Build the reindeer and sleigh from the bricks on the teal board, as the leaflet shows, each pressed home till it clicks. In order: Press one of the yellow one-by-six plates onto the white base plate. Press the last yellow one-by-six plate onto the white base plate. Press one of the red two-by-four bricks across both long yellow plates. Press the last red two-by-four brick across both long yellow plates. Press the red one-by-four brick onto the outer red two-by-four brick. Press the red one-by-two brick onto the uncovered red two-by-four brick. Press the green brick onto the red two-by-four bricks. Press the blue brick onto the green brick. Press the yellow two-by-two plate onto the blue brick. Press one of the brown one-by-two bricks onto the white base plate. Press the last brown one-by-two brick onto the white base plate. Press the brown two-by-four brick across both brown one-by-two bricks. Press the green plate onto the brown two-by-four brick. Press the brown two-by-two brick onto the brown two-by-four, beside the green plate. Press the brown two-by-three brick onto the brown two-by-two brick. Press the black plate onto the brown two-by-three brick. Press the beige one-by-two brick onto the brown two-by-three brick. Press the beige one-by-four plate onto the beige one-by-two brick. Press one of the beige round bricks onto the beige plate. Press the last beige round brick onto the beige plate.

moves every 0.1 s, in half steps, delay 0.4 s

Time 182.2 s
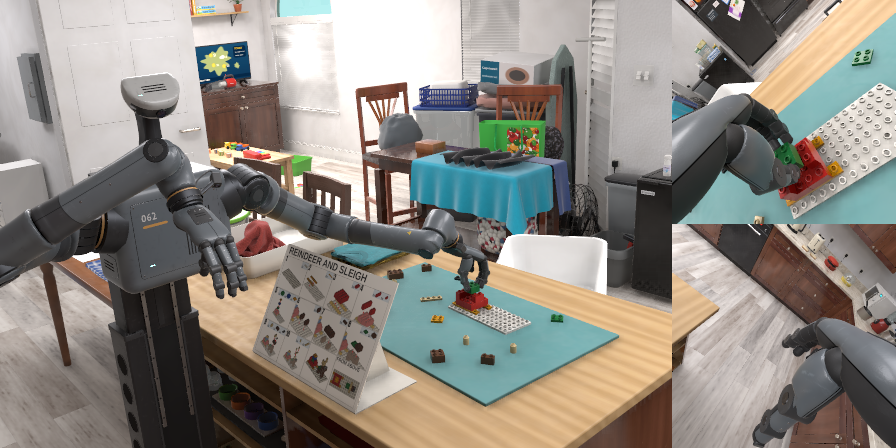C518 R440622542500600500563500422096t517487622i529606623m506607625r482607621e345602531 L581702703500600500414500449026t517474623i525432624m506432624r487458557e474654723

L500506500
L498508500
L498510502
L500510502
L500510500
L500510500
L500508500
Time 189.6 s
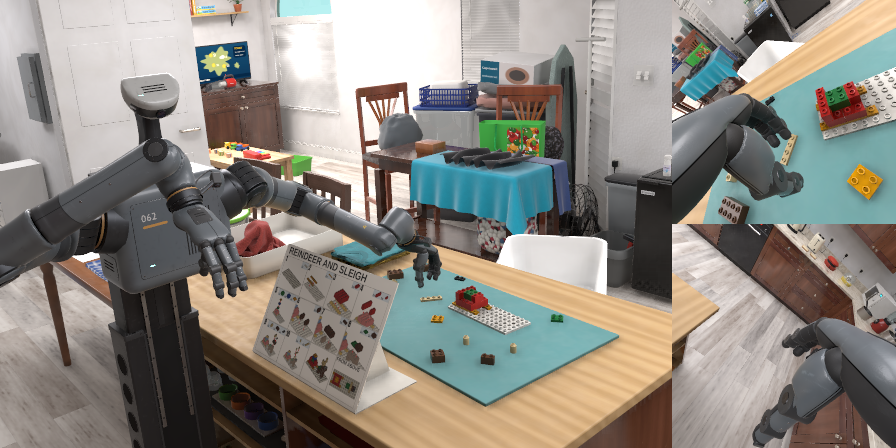C518 R440622542500600500563500422096t517487622i529606623m506607625r482607621e345602531 L543698707501600499443500418045t516484623i526423624m506422625r487460566e455642742

L435528508500478502500e462512500
L457526506502484502500e476510500
L476524502500490502500
L490514499
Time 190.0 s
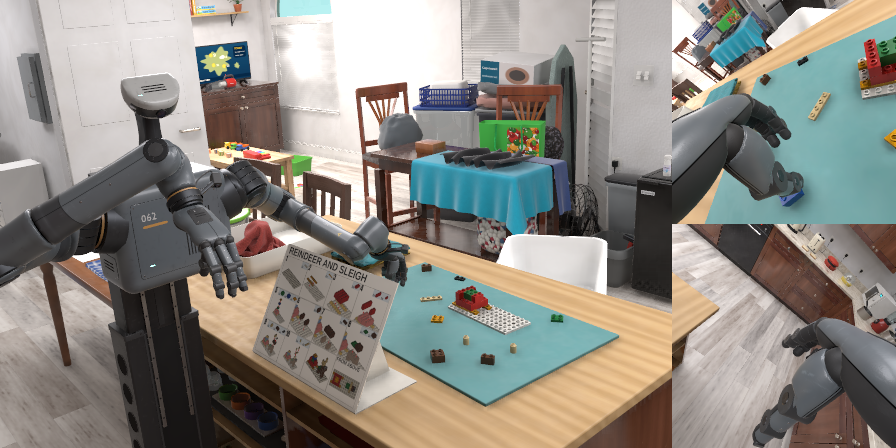C518 R440622542500600500563500422096t517487622i529606623m506607625r482607621e345602531 L525702710501600500461500408045t516484623i526423624m506422625r487460566e445644744

hold
hold
hold
L500518502
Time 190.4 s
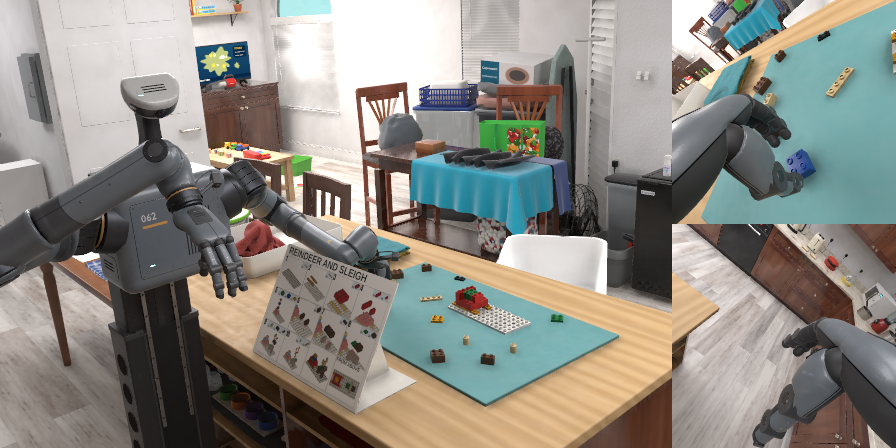C518 R440622542500600500563500422096t517487622i529606623m506607625r482607621e345602531 L517707711500600500471500404045t516484623i526423624m506422625r487460566e439647743

L500536504502502500500
L500536502
L500530500
L500518500
hold
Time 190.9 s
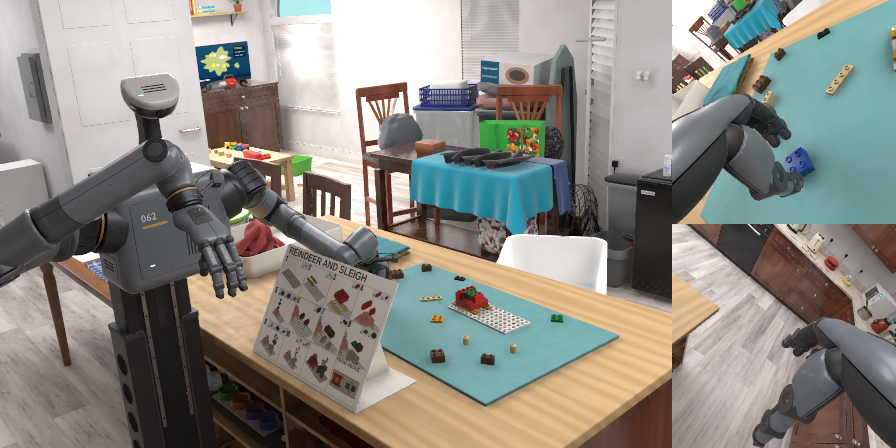C518 R439622542500600500563500422096t517487622i529606623m506607625r482607621e345602531 L516710711500600500471500404045t516484623i526423624m506422625r487460566e439648743

hold
Lt500497500i500502500m500503500
Lt500494500i500504500m500505500
L500500500500502500500i500504500m500505500
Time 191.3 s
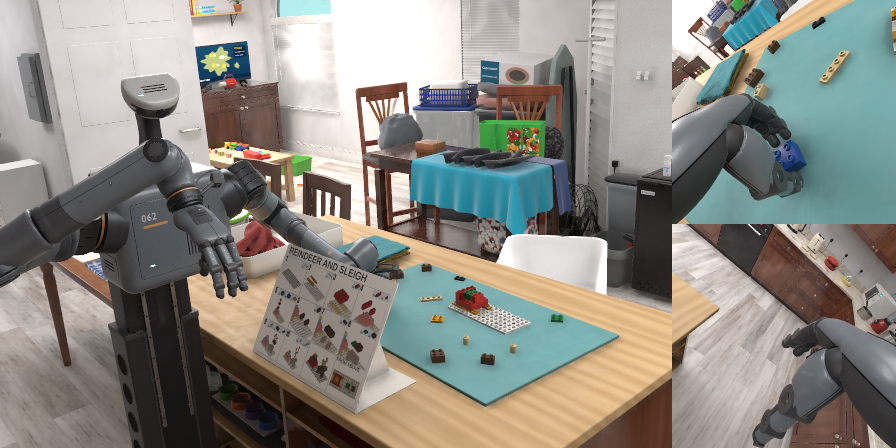C518 R440622542500600500563500422096t517487622i529606623m506607625r482607621e345602531 L517716711500600500471500404045t516484623i526423624m506422625r487460566e439649742

Lt500496500i500504500m500505500
Lt500496500i500504500m500505500
Li500504500m500505500
Lt500496500i500504500m500505500
L500498500t500501500i500504500m500500499
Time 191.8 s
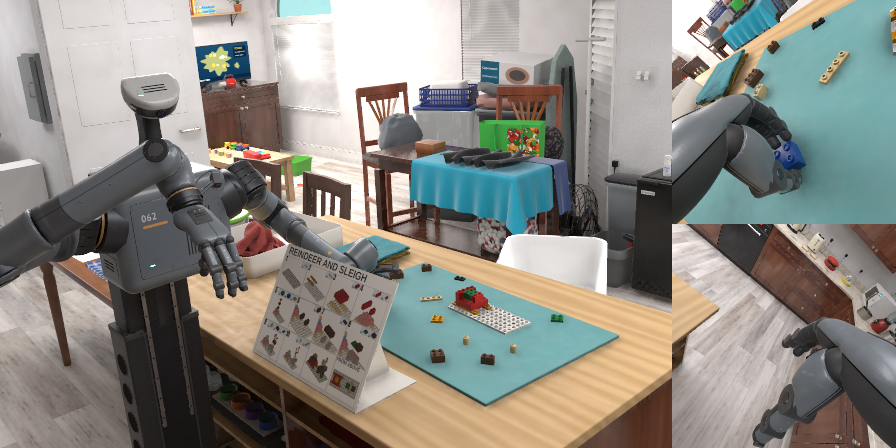C518 R440622542500600500563500422096t517487622i529606623m506607625r482607621e345602531 L517716711500600500470500405036t516479624i526426624m506427625r487460566e439649742

L504486500500502500500t500499499i500499500m500501499e504490504
L512474499498504500500t501488497i500503499m500506498r500500499e507486507
L537466496498512500500t503476494i499508498m500511497r500500497
L563464492500522500500t503471491i499513497m500514495
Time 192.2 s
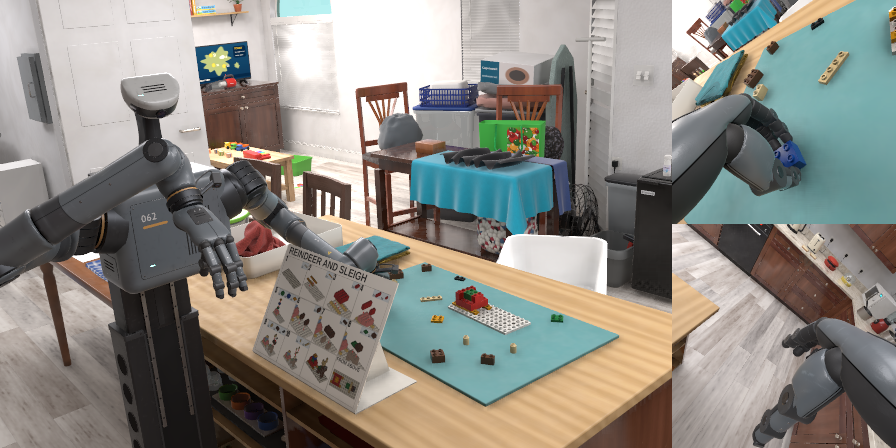C518 R440622542500600500563500422096t517487622i529606623m506607625r482607621e345602531 L517716711500600500470500405029t516477624i526431624m506432625r487460566e439649742

L585462490500528500500t503473491m500515494r500500497
L598464487500530500500i499514496r500500497e561482494
L602468488500532500500r500500497e565478490
L604470488500532500500r500500497e561480488
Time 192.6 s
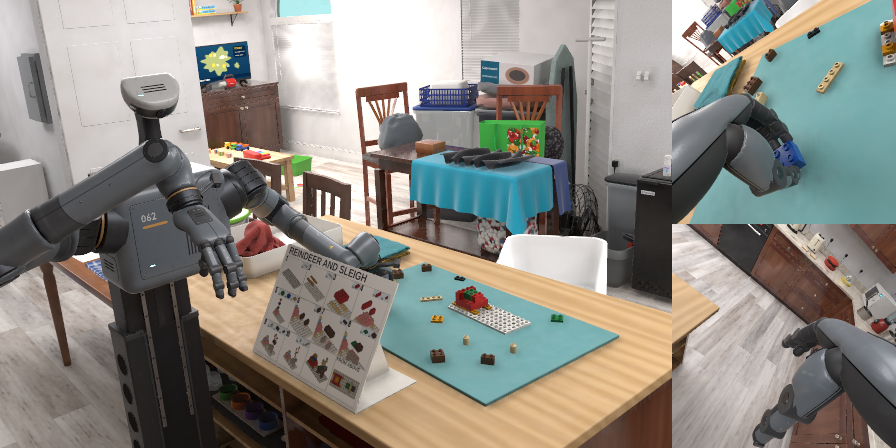C518 R439622542500600500563500422096t517487622i529606623m506607625r482607621e345602531 L520711710500600500465500406027t517475623i526431624m506432625r487460565e442646743

L604472488500532498500e562482482
L604476486500532498500r500499497e558482480
L604480488498532500500e559484476
L599486490498532500500e555486473
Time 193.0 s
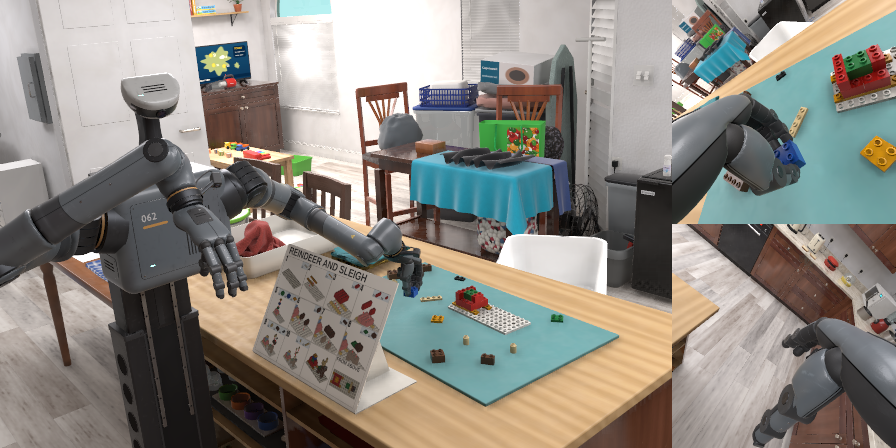C518 R440622542500600500563500422096t517487622i529606623m506607625r482607621e344602531 L544702708499600500442500418026t517474623i526431624m506432625r487460561e458642741

L585494490500526498500r500499499e547490472
L567502492500520498500e539494474
L543512494500514498500
L520518498500508498500
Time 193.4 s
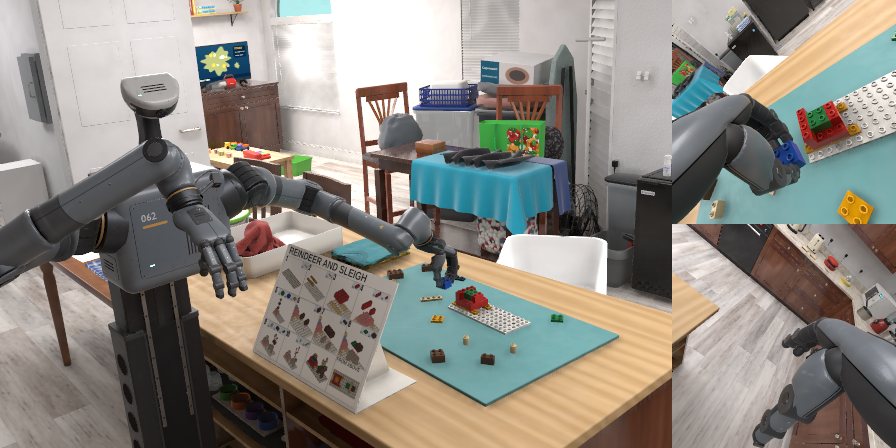C518 R440622542500600500563500422096t517487622i529606623m506607625r482607621e344602531 L567697705499600500424499435026t517474623i526431624m506432625r487459558e472638735

L504514500
L500506500
hold
hold
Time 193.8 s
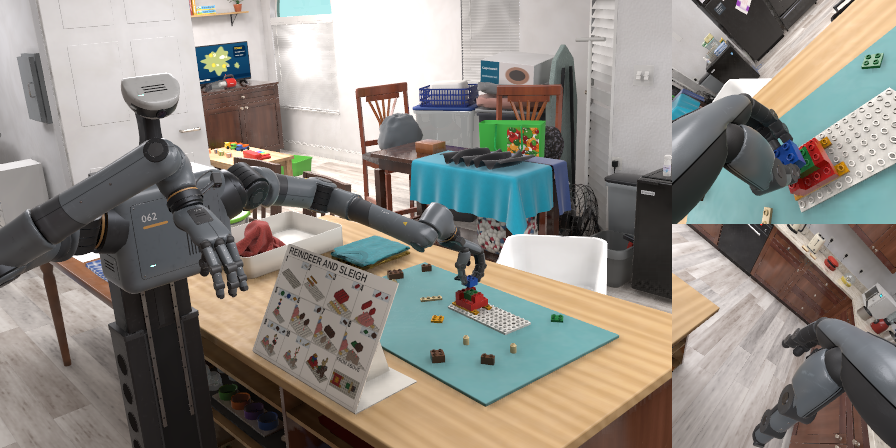C518 R440622542500600500563500422096t517487622i529606623m506607625r482607621e344602531 L580698704499600500416499445026t517474623i526431624m506432625r487458557e478637731

L498504502499506494500
L496506502499512492500
L496506502501508494500
L498506500
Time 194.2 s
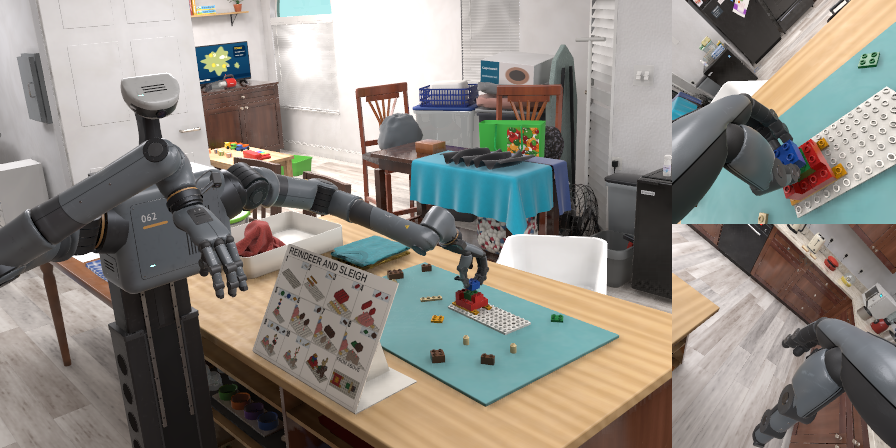C518 R440622542500600500563500422096t517487622i529606623m506607625r482607621e345602531 L580700704500600500416500446026t517474623i526431624m506432625r487458557e478638731

hold
hold
hold
hold
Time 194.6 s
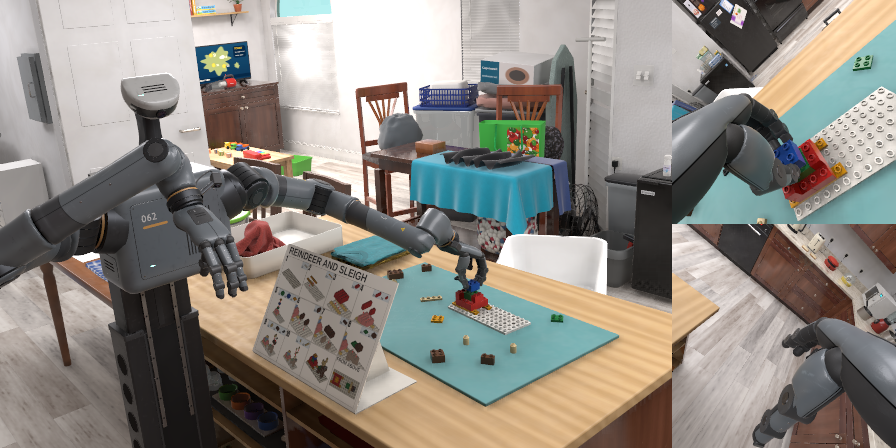C518 R439622543500600500563500422096t517487622i529606623m506607625r482607621e345602531 L580701704504600500413504451026t517474623i526431624m506432625r487458557e475639732

hold
L500502500
L500504500
L500506500
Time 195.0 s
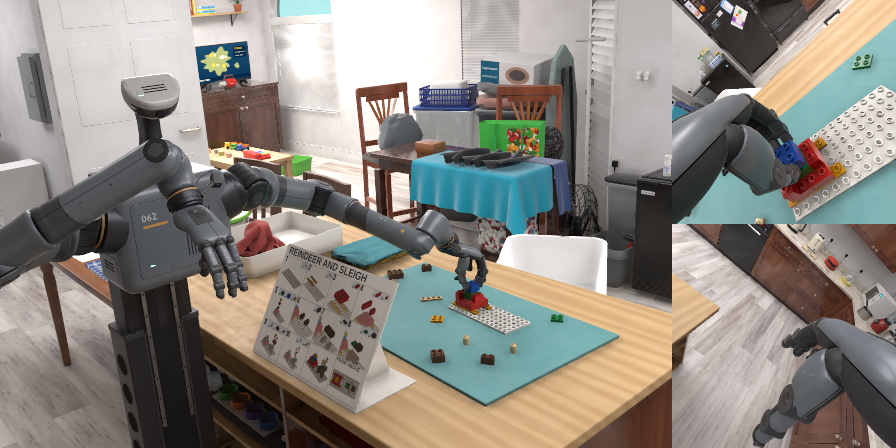C518 R440622542500600500563500422096t517487622i529606623m506607625r482607621e345602531 L580701704504600500413504451026t517474623i526431624m506432625r487458557e475639732

L500508500
L498512500t502474491m500516494r500499499
L498516500
L500522502
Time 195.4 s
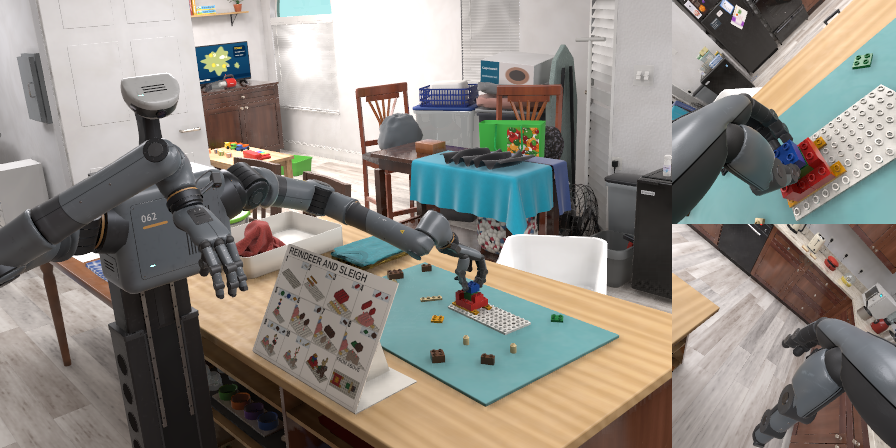C518 R440622542500600500563500422096t517487622i529606623m506607625r482607621e345602531 L580702704504600500413504451026t517474623i525431624m506432624r487458557e475639732

L500526502
L498524500
L498524502
hold
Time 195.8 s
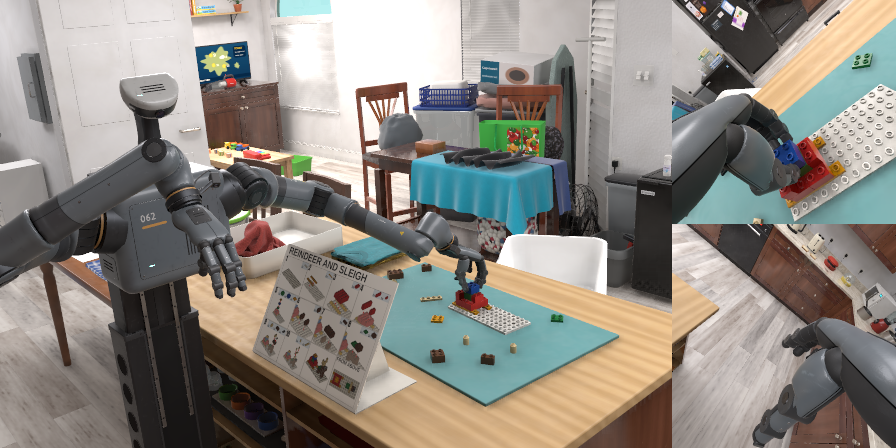C518 R439622542500600500563500422096t517487622i529606623m506607625r482607621e345602531 L580703704505600500413504451025t516474623i525431624m506432624r486457556e475640732

L498518502
L498510502t503473491m500514495
L500504502
L500500500
L498498500
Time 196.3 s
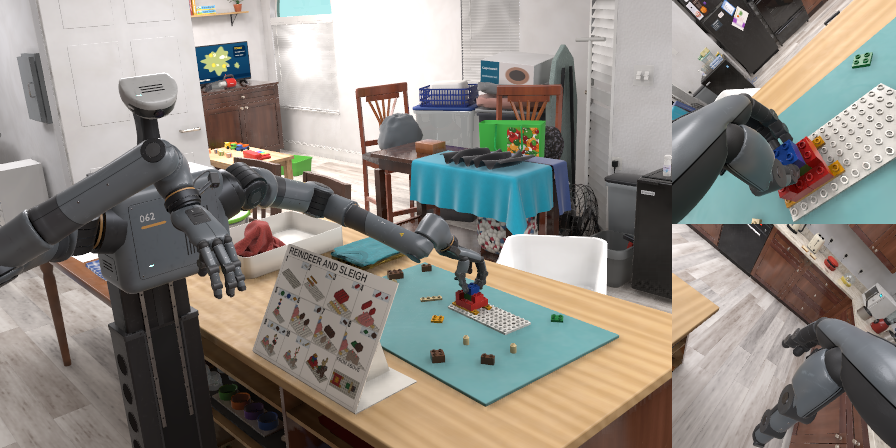C518 R439622542500600500563500422096t517487622i529606623m506607625r482607621e345602531 L580703704505600500413505451025t516474623i525431624m506432624r486457556e475640732

hold
hold
L500500500t502479494i499510498m500511496
Lt501493499i500503500m500504499
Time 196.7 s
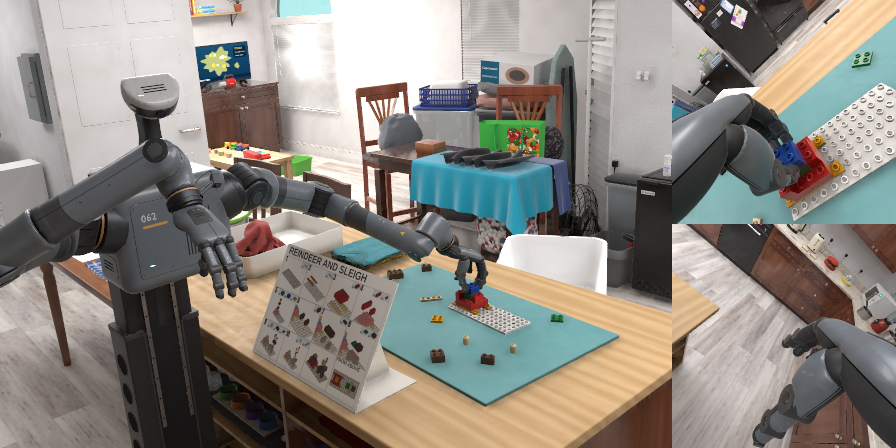C518 R440622542500600500563500422096t517487622i529606623m506607625r482607621e345602531 L580703704504600500413503451026t516474623i526431624m506432625r486457556e475640732

Lt500501500i500499500m500499500
L500500500t500501500m500499500
Lt500501500i500498500m500498500
Lt500502500i500498500m500498500
Lt500506500i501494500m500494500r500501502
Lt500506500i500495500m500495500r500501505
Lt500504500i500498500r500501505
Lt500501500r500501505
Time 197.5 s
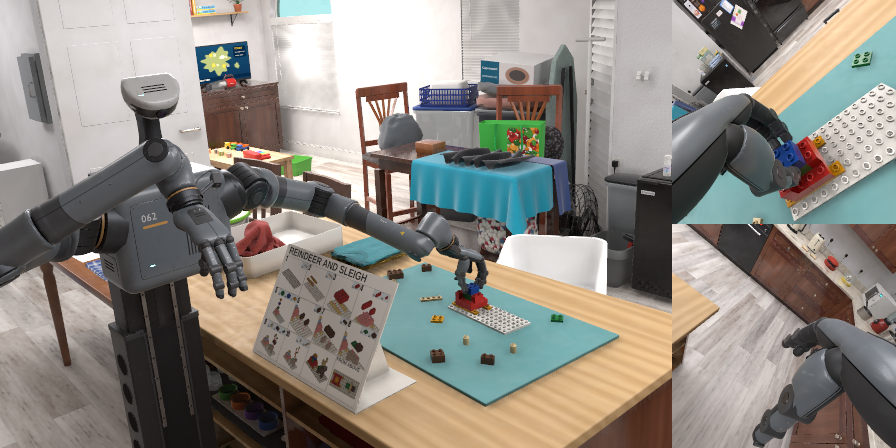C518 R440622542500600500563500422096t517487622i529606623m506607625r482607621e345602531 L580703704504600500413503451031t516477623i526429625m506430625r486457556e475640732

Lr500501505
Lr500501505
L500496500
L500482500500500504500
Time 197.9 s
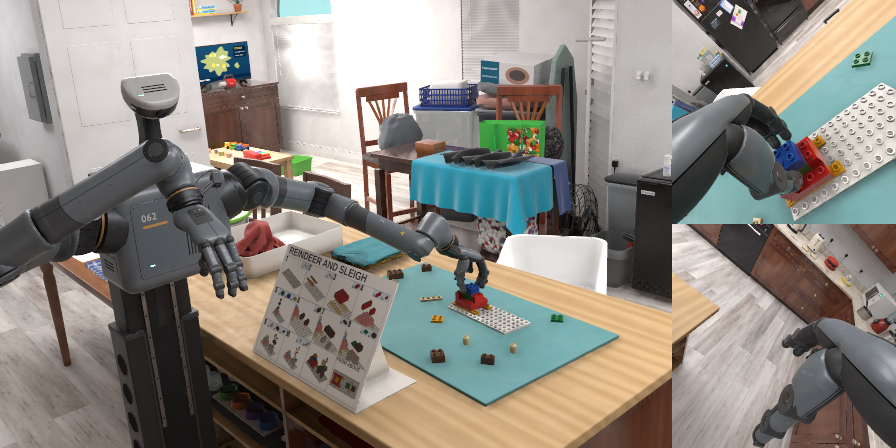C518 R440622542500600500563500422096t517487622i529606623m506607625r482607621e345602531 L580703704504600500413503451041t516482623i526424625m506425625r487458561e475640732

L498468498499502508500e508476505
L483462490499512506500e494470518
L469464485502522502500
L477478490502516502500
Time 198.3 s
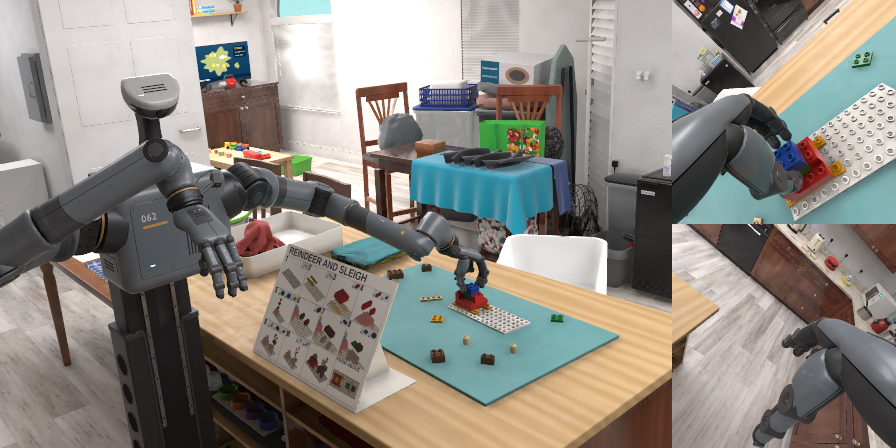C518 R440622542500600500563500422096t517487622i529606623m506607625r482607621e345602531 L580701704503600500413502451041t516482623i526425625m506424625r487460566e475639732

L492492497500506502500
hold
L502502498
hold
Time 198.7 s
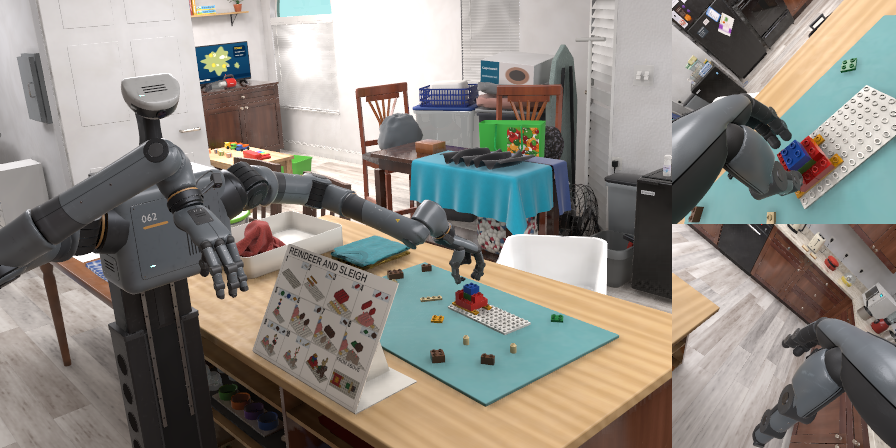C518 R439622542500600500563500422096t517487622i529606623m506607625r482607621e345602531 L575695702500600500408500461041t516482623i526425625m506424625r487459566e473634736

hold
Lt500501500i500499500m500501499
Lt500507502i501491502m500510495
Lt500518502i501482502m500522480
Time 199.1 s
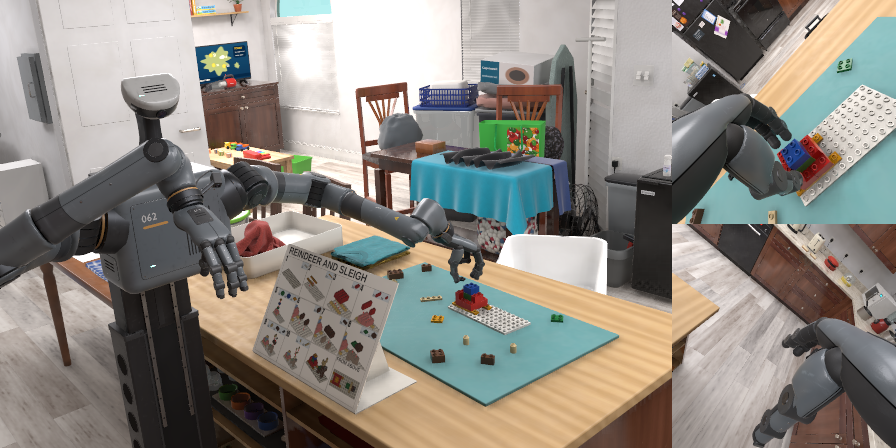C518 R440622542500600500563500422096t517487622i529606623m506607625r482607621e345602531 L576695701500600500408500461041t516482623i526425625m506424625r487459566e473634736

Lt501523500i502475499m500528462
Lt501522497m500519459
Li501489497m500508477
Lt500507498m500503492
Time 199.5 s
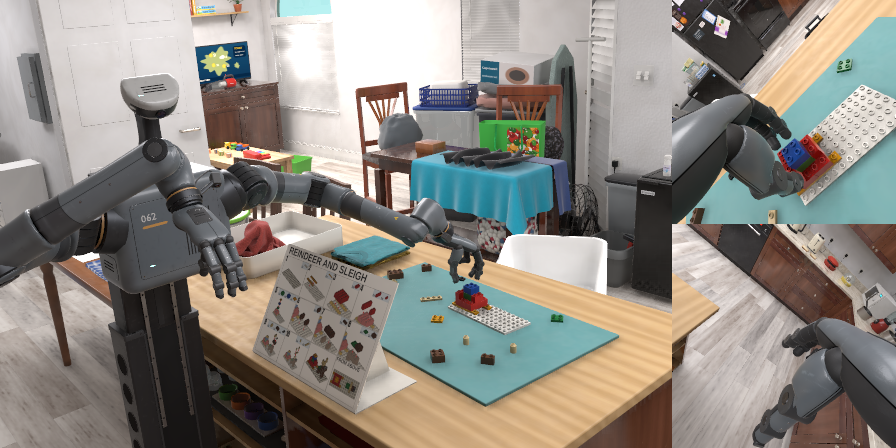C518 R440622542500600500563500422096t517487622i529606623m506607625r482607621e345602531 L575694701500600500408500461048t516491625i527415627m506437617r487459566e473634736

Lm500500496
hold
L496496500500502500500t500495501i499510501
L492486497500506498500t500490502i499516501m500500499
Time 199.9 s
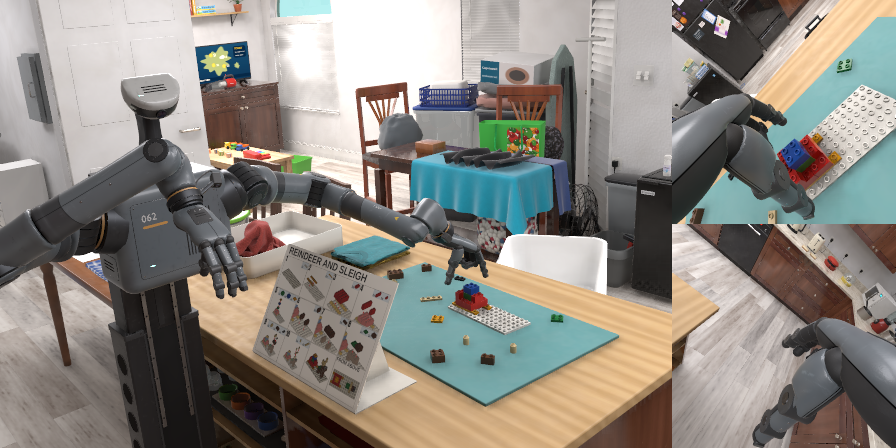C518 R440622542500600500563500422096t517487622i529606623m506607625r482607621e345602531 L575694701500600500408500461068t517511622i529396624m506456579r487459566e473634736

L483484492500510498500t500489501i499515497
L469486485500516500500t500489499i499513490
L460494480500522500500t500489493i499512485
L456504478500524500500t500488487i500507491
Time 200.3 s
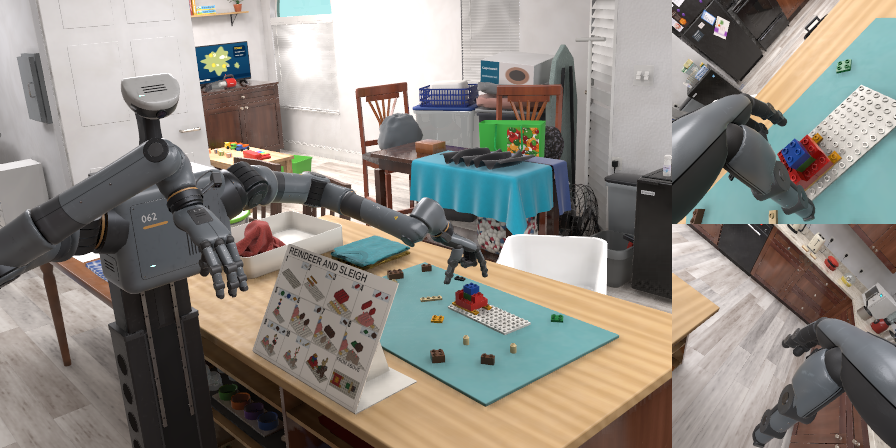C518 R440622542500600500563500422096t517487622i529606623m506607625r482607621e345602531 L575694701500600500407500462064t517509623i528402625m506456575r487459566e473634736

L454518475500524502500t500488486i500503495e470496517
L454530475500526502500t500495498i500501499e472496515
L458540480500526500500t500494503i499508496m500500497r500500498e473502511
L464550482498524500500t500499497i500500499m500501500r500501500
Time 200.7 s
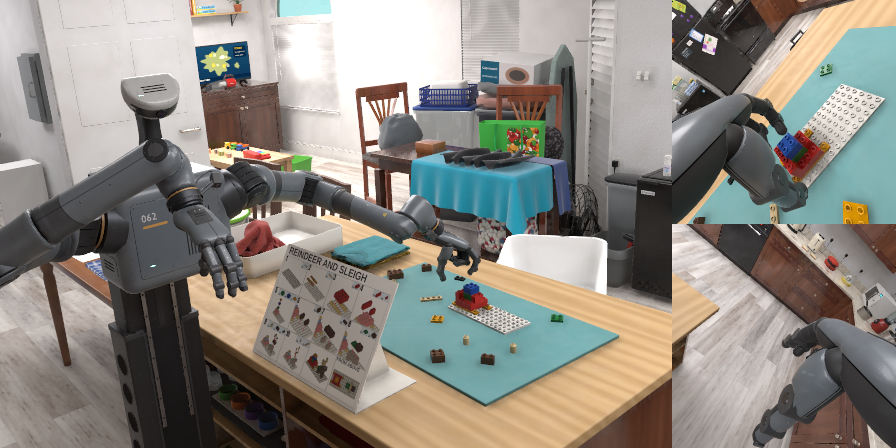C518 R440622542500600500563500422096t517487622i529606623m506607625r482607621e345602531 L568692698501600500403501475038t517493620i527422612m506456575r487459566e467633740

L471556485498522500500t500496495i500503499m500500499r500500499
L481554490500520500500t500504497i500496501m500500501r500500501
L489548493500516502500t500503500i500499500
L494542495500512502500t500501498i500497500m500500501
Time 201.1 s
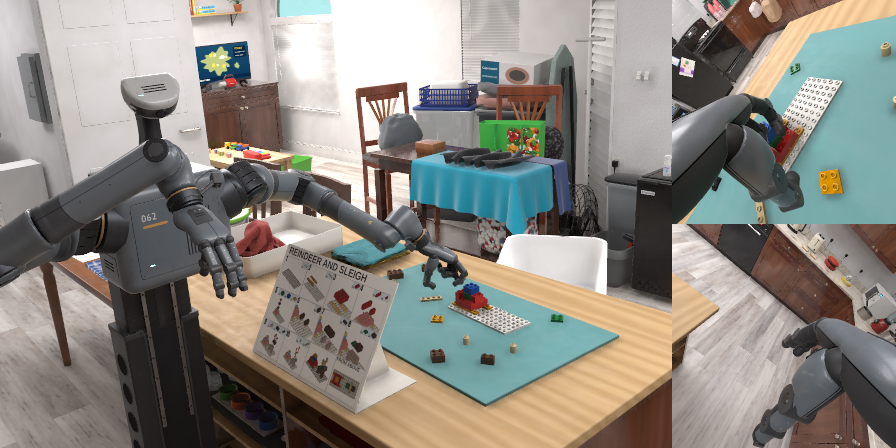C518 R440622542500600500563500422096t517487622i529606623m506607625r482607621e344602531 L557700692500600500400500497025t517483613i526427608m506456574r487460566e460634743

L496534498500508500500t500499498i500499500
L498526502498506500500
L498516500
hold
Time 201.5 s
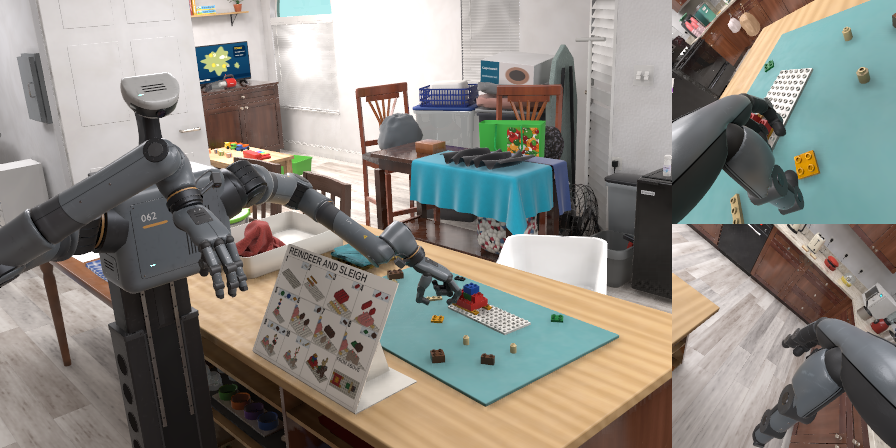C518 R440622542500600500563500422096t517487622i529606623m506607625r482607621e344602531 L554711690500600500400500510028t517485609i527424609m506456574r487460566e459637743

hold
hold
L500512500502502498500
L500526500
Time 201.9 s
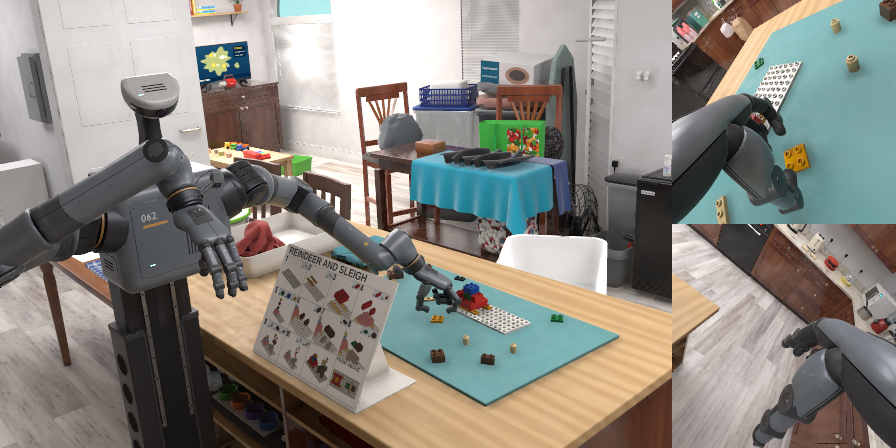C518 R440622542500600500563500422096t517487622i529606623m506607625r482607621e344602531 L554715690500600499401500512027t517484608i527424609m506456575r487460566e459638742

L500528498e505512494
L500522498
L500512500
hold
hold
